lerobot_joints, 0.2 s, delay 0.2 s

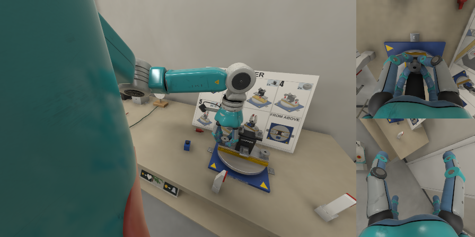R joints 1 63 43 135 -78 90 -101, 329 -370 431, 57 50 -66, 73 -67 13, 126, tips 0 -73 123, 72 0 123, 0 72 123, -72 0 123. L joints 30 41 -38 100 -129 95 121, 423 269 75, 1 -2 -100, 21 98 -2, 24, tips 0 15 123, 16 0 123, 0 -22 123, -20 0 123. Torso joints 604. Base. Head 60 33. Camera 121 77 369, 42 72 -54, 86 -51 0
{"right_j1.pos": 1.3, "right_j2.pos": 63.4, "right_j3.pos": 42.7, "right_j4.pos": 134.5, "right_j5.pos": -78.3, "right_j6.pos": 90.3, "right_j7.pos": -101.2, "right_grip.pos": 100, "right_thumb_x.pos": 0.0, "right_thumb_y.pos": -72.6, "right_thumb_z.pos": 123.2, "right_index_x.pos": 72.4, "right_index_y.pos": 0.0, "right_index_z.pos": 123.3, "right_middle_x.pos": 0.0, "right_middle_y.pos": 72.4, "right_middle_z.pos": 123.3, "right_ring_x.pos": -72.4, "right_ring_y.pos": 0.0, "right_ring_z.pos": 123.3, "left_j1.pos": 29.8, "left_j2.pos": 40.7, "left_j3.pos": -37.8, "left_j4.pos": 99.9, "left_j5.pos": -129.3, "left_j6.pos": 95.3, "left_j7.pos": 121.5, "left_grip.pos": 19, "left_thumb_x.pos": 0.0, "left_thumb_y.pos": 14.5, "left_thumb_z.pos": 123.5, "left_index_x.pos": 16.2, "left_index_y.pos": 0.0, "left_index_z.pos": 123.0, "left_middle_x.pos": 0.0, "left_middle_y.pos": -22.4, "left_middle_z.pos": 123.0, "left_ring_x.pos": -20.4, "left_ring_y.pos": 0.0, "left_ring_z.pos": 122.7, "t1.pos": 604.3, "forward.pos": 0.0, "left.pos": 0.0, "turn_left.pos": 0.0, "pan.pos": 59.6, "tilt.pos": 32.9}

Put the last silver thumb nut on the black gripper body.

{"right_j1.pos": 1.3, "right_j2.pos": 63.5, "right_j3.pos": 42.7, "right_j4.pos": 134.6, "right_j5.pos": -78.3, "right_j6.pos": 90.3, "right_j7.pos": -101.1, "right_grip.pos": 100, "right_thumb_x.pos": 0.0, "right_thumb_y.pos": -72.5, "right_thumb_z.pos": 123.2, "right_index_x.pos": 72.3, "right_index_y.pos": 0.0, "right_index_z.pos": 123.3, "right_middle_x.pos": 0.0, "right_middle_y.pos": 72.3, "right_middle_z.pos": 123.3, "right_ring_x.pos": -72.3, "right_ring_y.pos": 0.0, "right_ring_z.pos": 123.3, "left_j1.pos": 26.4, "left_j2.pos": 42.3, "left_j3.pos": -35.3, "left_j4.pos": 103.5, "left_j5.pos": -129.2, "left_j6.pos": 90.4, "left_j7.pos": 120.5, "left_grip.pos": 49, "left_thumb_x.pos": 0.0, "left_thumb_y.pos": 37.6, "left_thumb_z.pos": 123.5, "left_index_x.pos": 39.0, "left_index_y.pos": 0.0, "left_index_z.pos": 123.0, "left_middle_x.pos": 0.0, "left_middle_y.pos": -43.1, "left_middle_z.pos": 123.0, "left_ring_x.pos": -41.2, "left_ring_y.pos": 0.0, "left_ring_z.pos": 123.7, "t1.pos": 604.3, "forward.pos": 0.2, "left.pos": 0.0, "turn_left.pos": 0.0, "pan.pos": 59.5, "tilt.pos": 32.9}
